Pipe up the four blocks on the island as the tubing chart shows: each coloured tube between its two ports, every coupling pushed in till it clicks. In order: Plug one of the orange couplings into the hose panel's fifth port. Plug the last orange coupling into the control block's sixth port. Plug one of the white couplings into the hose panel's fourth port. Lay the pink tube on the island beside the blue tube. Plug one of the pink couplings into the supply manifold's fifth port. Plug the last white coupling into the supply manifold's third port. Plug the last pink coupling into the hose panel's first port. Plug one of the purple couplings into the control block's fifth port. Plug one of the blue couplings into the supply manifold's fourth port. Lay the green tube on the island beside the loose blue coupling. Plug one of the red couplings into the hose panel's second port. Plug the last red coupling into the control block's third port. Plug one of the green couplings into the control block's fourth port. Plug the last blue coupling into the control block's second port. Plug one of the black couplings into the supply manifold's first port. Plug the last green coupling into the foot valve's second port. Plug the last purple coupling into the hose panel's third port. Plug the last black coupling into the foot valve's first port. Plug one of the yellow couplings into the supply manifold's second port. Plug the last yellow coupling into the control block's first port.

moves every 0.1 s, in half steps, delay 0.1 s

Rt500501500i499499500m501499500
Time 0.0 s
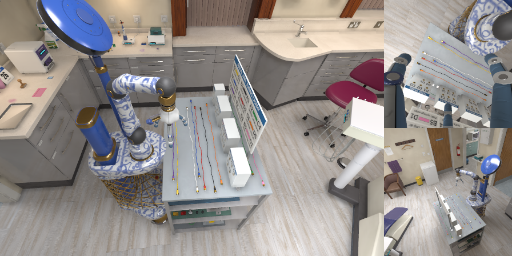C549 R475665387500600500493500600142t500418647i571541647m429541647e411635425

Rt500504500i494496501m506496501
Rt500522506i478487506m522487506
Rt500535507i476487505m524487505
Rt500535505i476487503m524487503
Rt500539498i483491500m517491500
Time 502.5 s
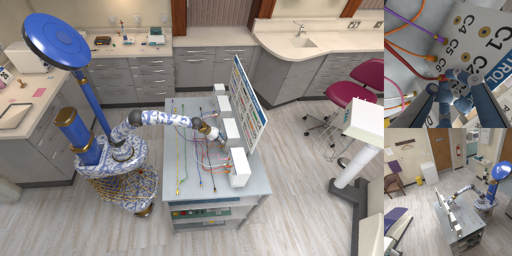C549 R550737430571570507570429508019t500528601i511495643m490495643e426682422

R517500503
hold
R513502503499500498500
Rt500500501
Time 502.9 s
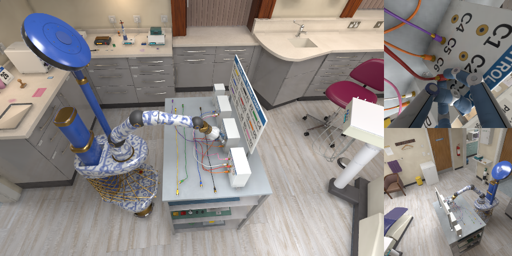C549 R551737430571570507570429507021t500528601i511492642m490492642e427683422

hold
R512502501i485506495m515505494
Ri477506488m522506488
Rm522506489
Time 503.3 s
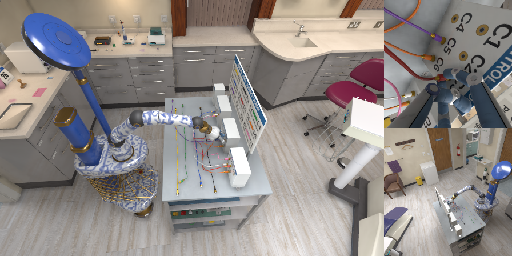C549 R551737431571570507570429507021t500528602i511492642m490492641e427683422

Rt500500499i477506489
hold
hold
Rt500500501
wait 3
R512502501
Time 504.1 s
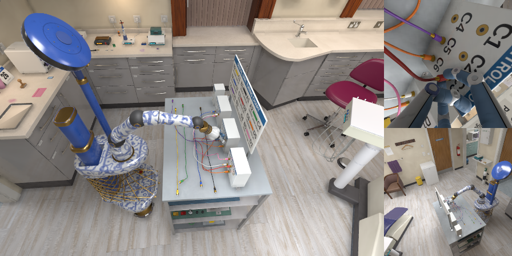C549 R552737431571570507570429507021t500529602i511492641m489492641e427683422

R514502502
R516502501
R517502503
hold
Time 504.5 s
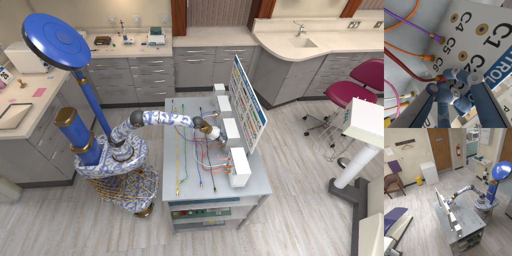C549 R552737431571570507570429507021t500528602i511492641m489492640e427683422

hold
hold
R500502500
R488502499
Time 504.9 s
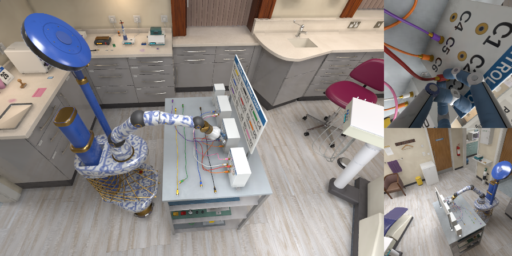C549 R552737431571570507570429507020t500529602i511493641m489493641e427683423

R481502498
R479500499
R484498499
hold
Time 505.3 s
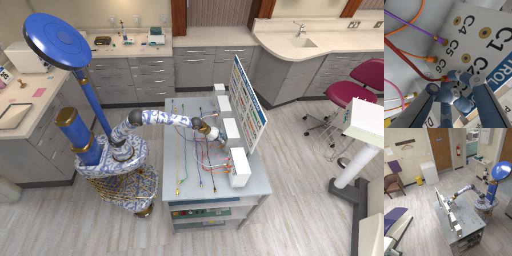C549 R550738431571570507569428507018t500528602i511501645m489501644e425681422

hold
hold
Ri510506500m490505499
Ri510505499
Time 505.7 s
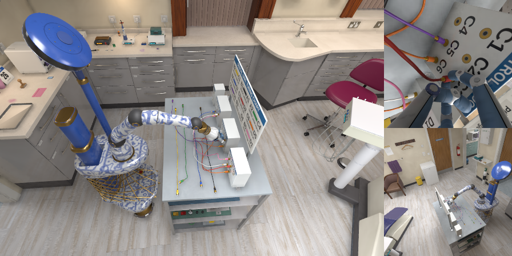C549 R550738431571570507570428507018t500529602i511502645m489501644e425681422

R493494499i510505498m490505498
Ri506504501m493505501
Ri499502502m501503503
Ri496501503m504502503
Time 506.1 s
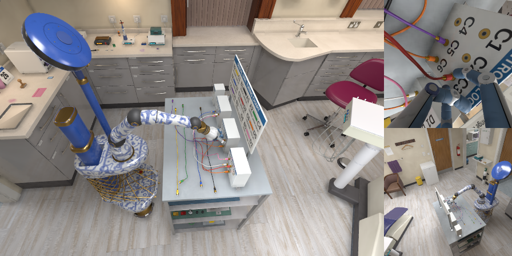C549 R549737430571570507569428507033t500529602i521509644m479508644e424680422

Ri495500502m505500502
Rm504500501
hold
hold
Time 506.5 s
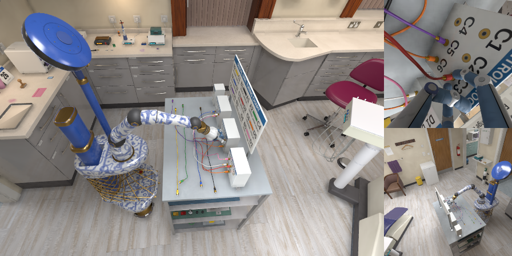C549 R549737430571570507569428507027t500529602i516509646m484509646e424680422

R486482498500502500500i499500500
R473464495500506500500
R466464490500518500500
R468478485501530502500
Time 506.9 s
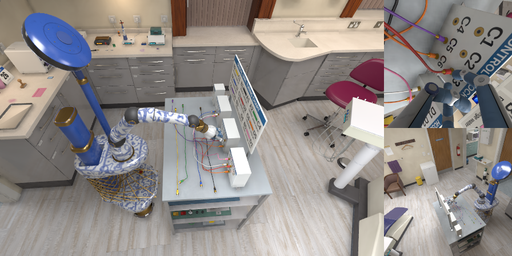C549 R545733429572570504569428504027t500528602i515509646m485509646e421678423

R467486483501536502500
R467488478498538501500
R468490476498538501500
R468494476498538501500e485490528
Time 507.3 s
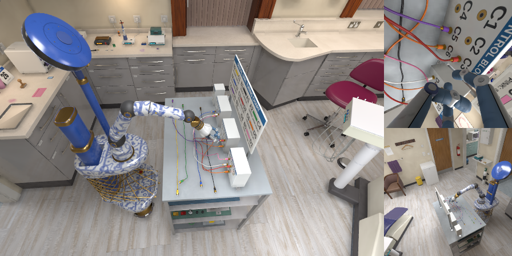C549 R537730424570570484568429484026t500528602i515509646m485509646e414673433

R467494474500540500500
R469496473500540500500
R470496475498538501500
R470496475498538501500
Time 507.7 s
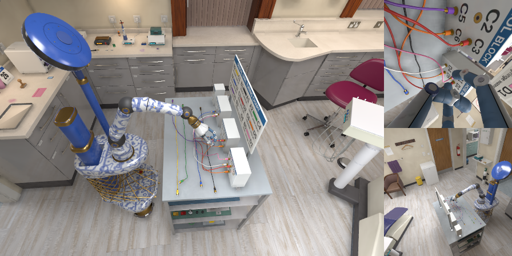C549 R531729418564570468562429468026t500529602i515509646m485509646e411671437

R470496475498540501500
R470498475498540501500
R472498474500538500500
R471498472500538500500
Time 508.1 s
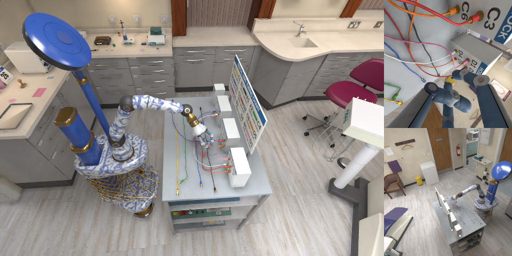C549 R524728412552570451551428452026t500528602i515509646m485509646e411672441

R471498472499538503500
R471500472499538503500
R472500474500538500500
R472500471500538500500
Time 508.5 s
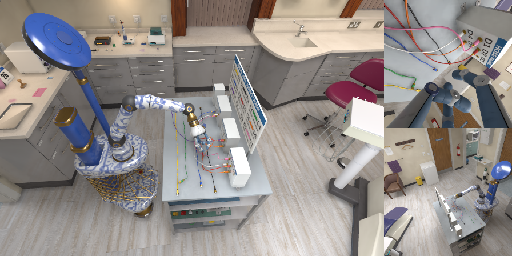C549 R518728406537570439536429440026t500529602i515509646m485509646e414673443

R472502471500538500500
R472502471498540501500
R472502471499538503500
R474504470501538502500
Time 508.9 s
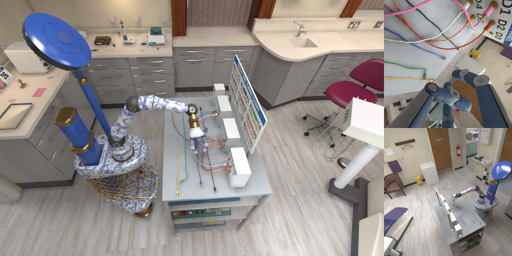C549 R511728399518570431517429432026t500528602i515509646m485509646e418676444

R472508469500538500500
R472508469498538501500
R474510470500538500500
R476512469500538500500
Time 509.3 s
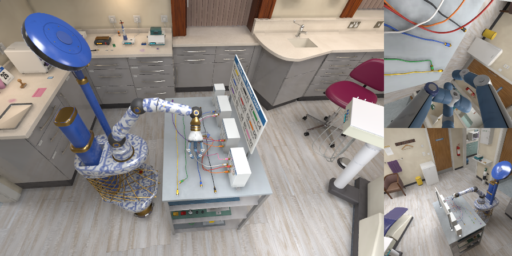C549 R504730392496571429495429430027t500529602i515509646m485509646e426681444

R473514469500538500500
R474518470500536500500
R474520470500536500500
R477524471501538502500
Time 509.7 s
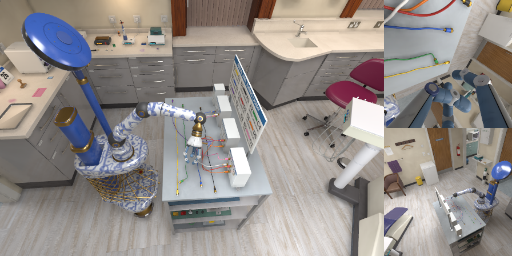C549 R499733386479571432479429433026t500528602i515509646m485509646e431685442

R480526472499538503500
R480530474498538501500
R481532476500538500500
R480534474500536500500
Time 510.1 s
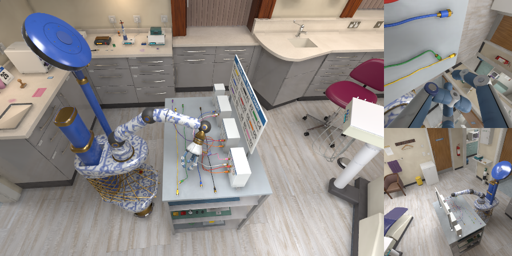C549 R494739381461570441461429442026t500529602i515509646m485509646e439692438

R482536473500536500500
R481534476500536500500
R481538476500536500500
R481540476500532500500
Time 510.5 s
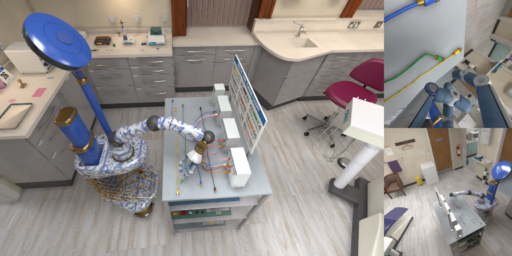C549 R489746376446570454447429454026t500529602i515509646m485509646e445701431

R484546481502520499500
R488548490
R494530496500500500500
R499510498
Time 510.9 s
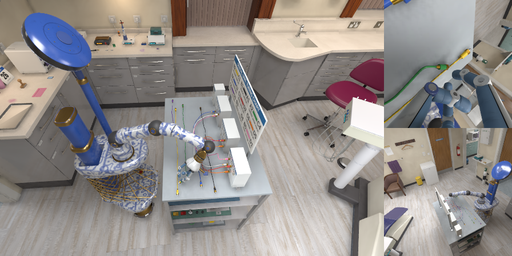C549 R486756373441571461441429460026t500528602i515509646m485509646e448706426

hold
hold
R503516496500502500500
R505534493
R505538493500502500500
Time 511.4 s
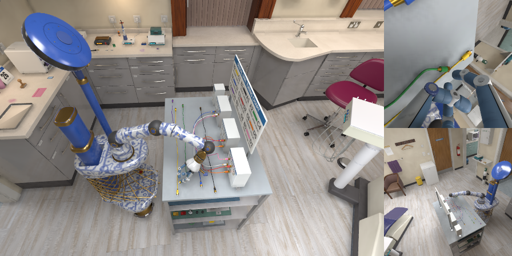C549 R487758372441571461441429461027t500529602i515509646m485509646e448707426

R502530499
R500516500
R500506500
R500504500i500497500m500498501
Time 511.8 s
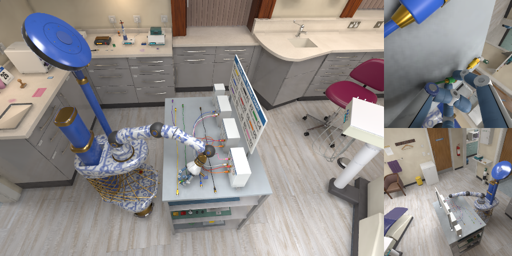C549 R487764372441570461441429462027t500529602i515510646m485510646e450710425

Ri500496500m500497501
Ri492492500m508492500
Ri484487491m516487491
hold
Ri489489491m512489491
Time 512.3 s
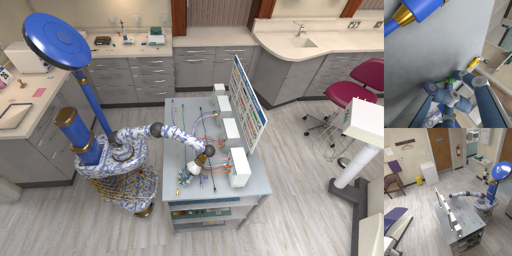C549 R487763372440570461441429462023t500528602i512509648m488508648e450710425

Ri491491493m510491493
Ri491492494
Rm509491494
Ri492492495
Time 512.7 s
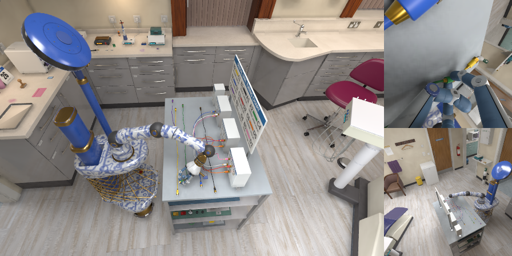C549 R487763371440570461441429462021t500528602i512506646m489507646e450710425

Rt500500499m508491494
Ri493492495
Rm507490495
Rt500500501i494491496
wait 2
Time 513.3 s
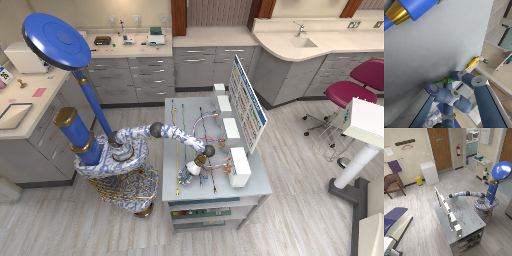C549 R487763371440570461441429462021t500529602i512506646m489506646e450710425

R503506501
R503502501
hold
Rt500500499i493493496m507493496
Rt500500498i493494496
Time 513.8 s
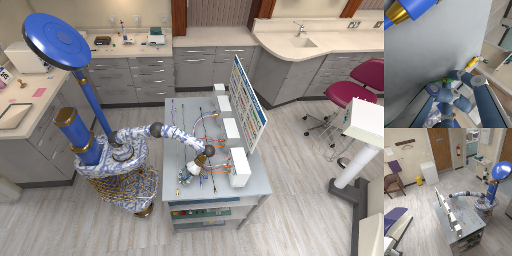C549 R487763371440570461441429462019t500528603i512504646m489504645e450710425

hold
Ri492498498m509497497
Rt500500501i483495493m517495493
hold
Rt500500502i484493492m516493492
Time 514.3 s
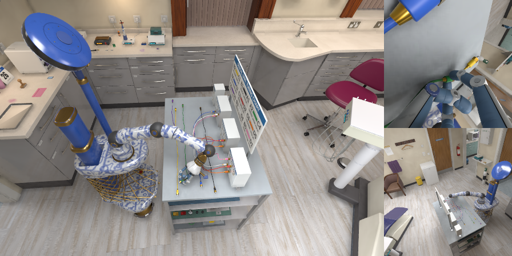C549 R487763372441570461441429462019t500529601i511505647m489505647e450710425

hold
hold
hold
Rt500500498
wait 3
R503480501t500500501
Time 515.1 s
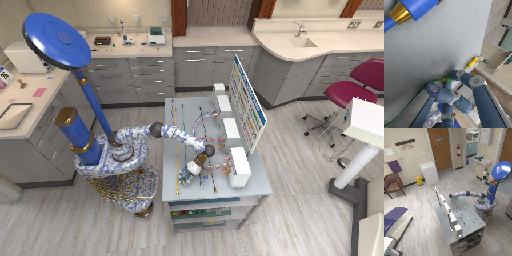C549 R487763372441570461441429462019t500529601i511504647m489504647e450710425

R504456504502496499500
R504446512500484500500i484497493m515498493
R506448522500472500500t500500501i484499493
R511452528500464500500
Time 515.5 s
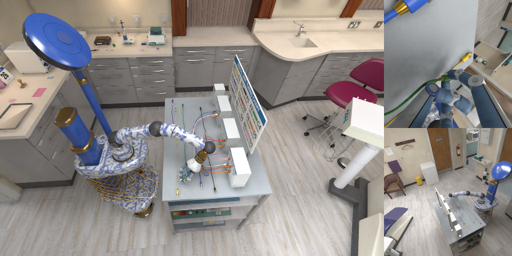C549 R488756373443571459443429458018t500529602i511501646m489500646e448707427

R512452530500462500500m516499493e464444536
R512454530500462500500e461446530
R513454531500462500500
R514456533500462500500
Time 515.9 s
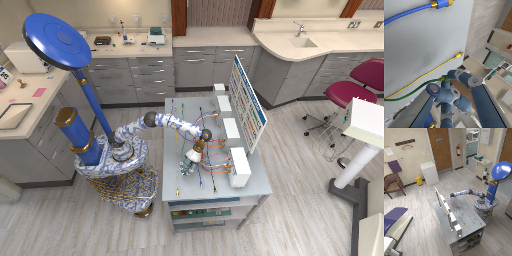C549 R491744379458571443458429443018t500529603i511501646m489501646e438692436

R514458533500462500500
R517460534500464500500
R518464536500464500500
R519470539500462500500
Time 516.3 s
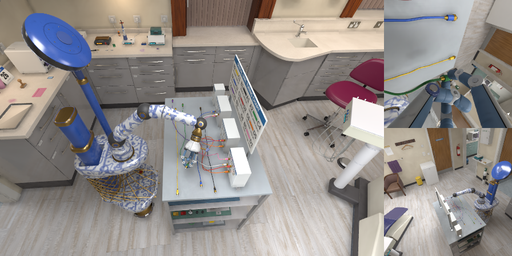C549 R494737385473571435473429434018t500529603i511501647m489501646e432686441

R519474542500462500500
R521476543500462500500
R524480544500462500500
R524486544500462500500
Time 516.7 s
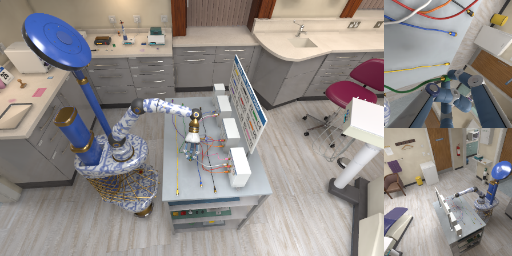C549 R500730395495571429495429429018t500529603i511501647m489501646e422678445

R522488545500464500500
R524492544500464500500
R524494544500462500500
R524498544502462499500
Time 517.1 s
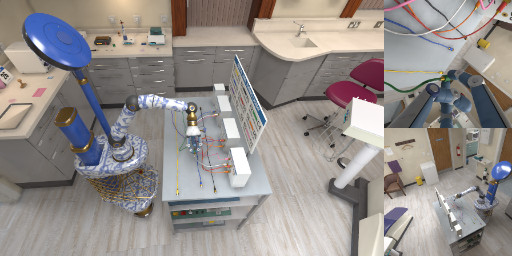C549 R505728403512570430512429431018t500529603i511501647m489501646e417675446

R524500544502462499500
R524500544500462500500
R526498543500462500500
R526498543500462500500
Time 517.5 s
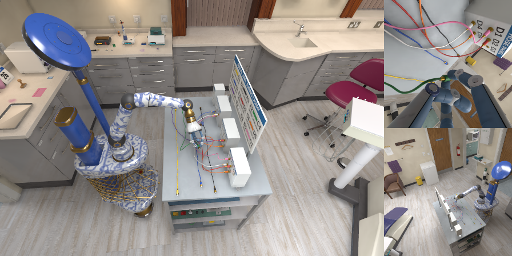C549 R511728413531571436531429437018t500529603i511501647m489501646e411672446

R525500541502462499500
R525502541502462499500
R525502541502462499500
R527504542500462500500
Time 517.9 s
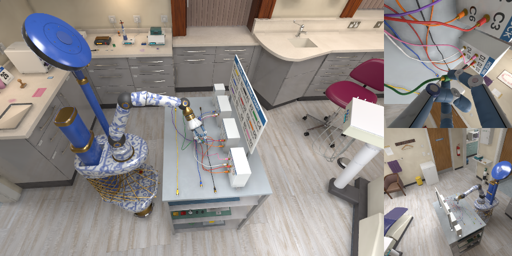C549 R516728423547571447547429447018t500529603i511501647m489501646e408670445

R526506539500462500500
R527510540500460500500
R526510539502462499500
R526514539502462499500
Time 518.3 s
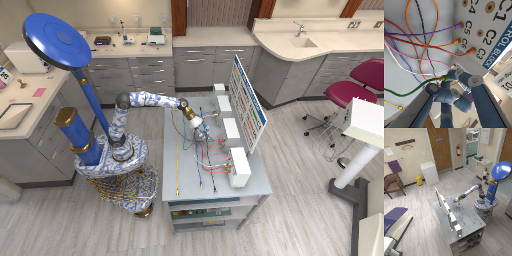C549 R522730432560571462560429463018t500529603i511501647m489501646e406670444

R525518537500462500500
R524522535500462500500
R525526532502462499500
R524530531502462499500
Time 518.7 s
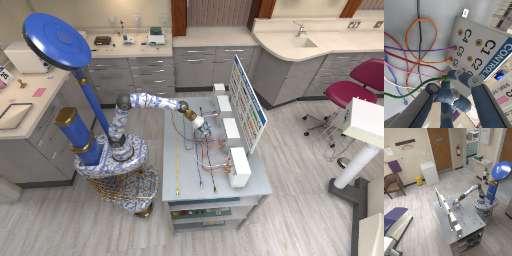C549 R529734442569570482569429483018t500529603i511501647m489501646e408670441

R523534529502462499500
R527538531501464502500
R530538530501470502500
R539536525
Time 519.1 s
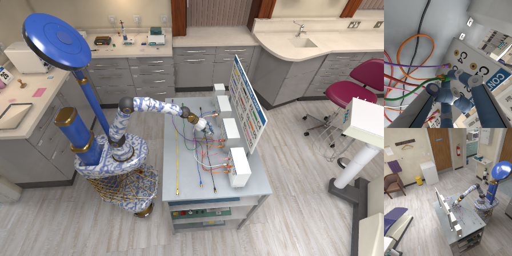C549 R534741449571571501571429502018t500529603i511501647m489501646e415673436

R542528517502494499500
R528516511
hold
hold
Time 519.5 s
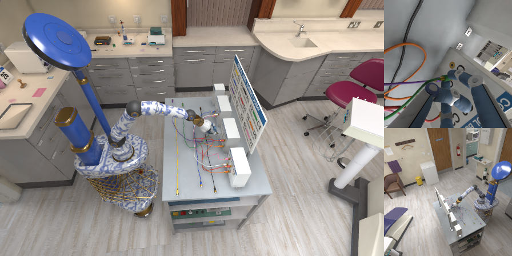C549 R541746453570571505571430505018t500529603i511501647m489501646e421677436

hold
Rt500500499i491500496m508500496
Ri483497490m517497490
hold
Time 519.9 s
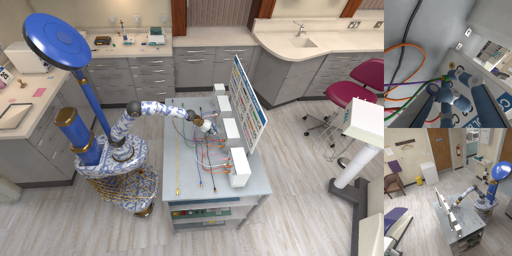C549 R541746453571571505571429505018t500529602i511501647m489501646e421677436

Rm517497490
Rm516498491
Rt500500501m516499491
hold
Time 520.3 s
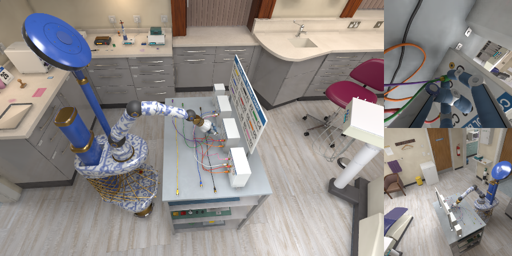C549 R541746453571571505571429505018t500529602i511500646m489500646e421677436

hold
hold
R503520505499498494500
R505538511501496488500t500500499
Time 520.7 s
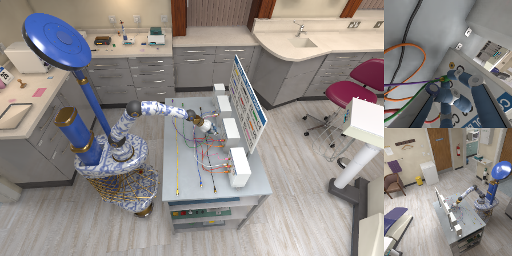C549 R541746453571571505571429505018t500529603i511500646m489500645e421677436

R508538512502496490500
R511526508500498496500
R513516505499498498500
R517506503
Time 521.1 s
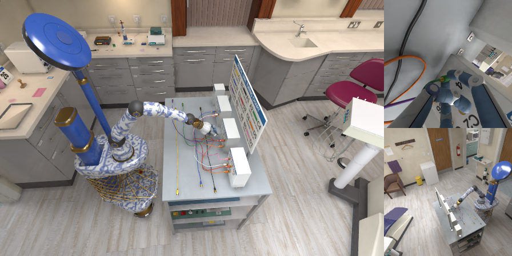C549 R543753455574566507566425506018t500529602i511500645m489500645e423678438

R523498502
R530498501
R521498501
R512500501
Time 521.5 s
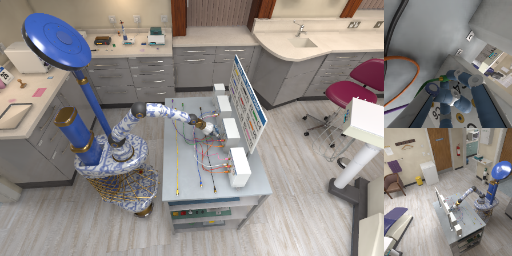C549 R548753455574566507566425507018t500529602i510498644m489496644e427682438

R507500501501500497500
hold
hold
hold
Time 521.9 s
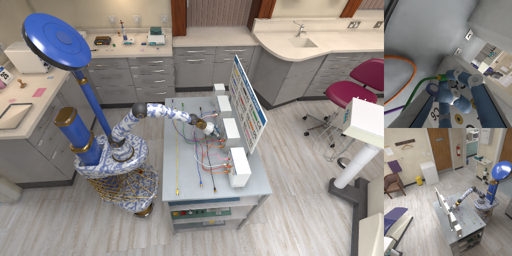C549 R548753456575566507566425506018t500529602i510498644m489496643e427682438

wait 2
R506498499
R506498499500498500500
R509498500
hold
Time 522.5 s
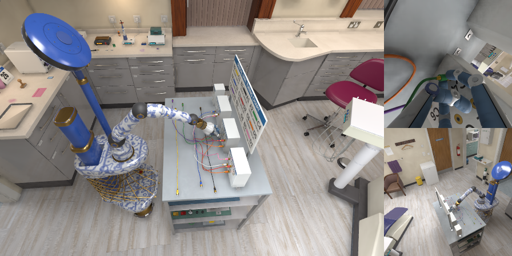C549 R548753455575566508566425507018t500529602i510498644m489495643e427682437

hold
R507500501
hold
hold
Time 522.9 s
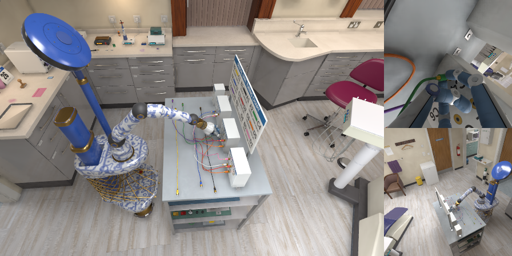C549 R548753456575566508566425507019t500529602i510497644m489494643e428682437

R512498501
R516496501
R518498500
R518500500t500500501
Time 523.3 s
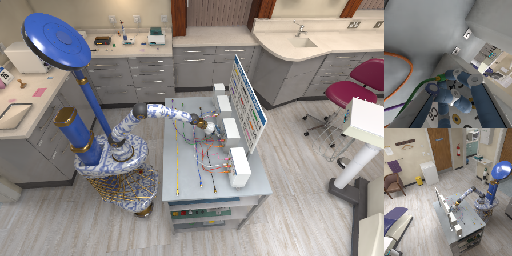C549 R549752456574566508566425507020t500529602i510496643m489492642e428682437

hold
Rm516509496
R510502502
Rt500500499i485501494
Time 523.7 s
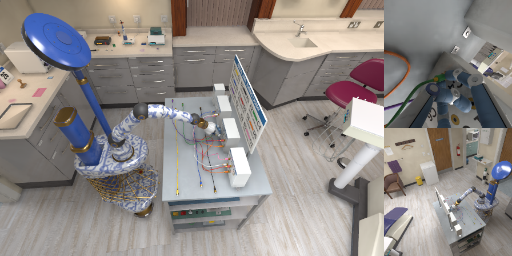C549 R550752455574566508566425507019t500529603i509496642m489491641e429683436

Ri490503497m512509498
Ri479500487m523506488
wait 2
Rt500500501
Ri479500489m523506489
